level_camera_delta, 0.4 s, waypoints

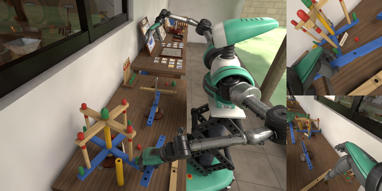R 88 355 1245, 12 91 -39, -90 -7 -43, 96, tips 15 -12 123, 21 106 124, 4 106 125, -13 107 122, -28 104 102. L 51 646 426, 1 100 3, 92 0 -39, 24, tips 17 -30 123, 20 -69 125, 3 -69 124, -12 -68 121, -27 -67 109. Base. Camera 774, 1 56 83, 100 -2 0

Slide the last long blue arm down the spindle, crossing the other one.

R500500500 L497396508507533495485t501476491i500516496m500506498r500502500l500500500 B500500500
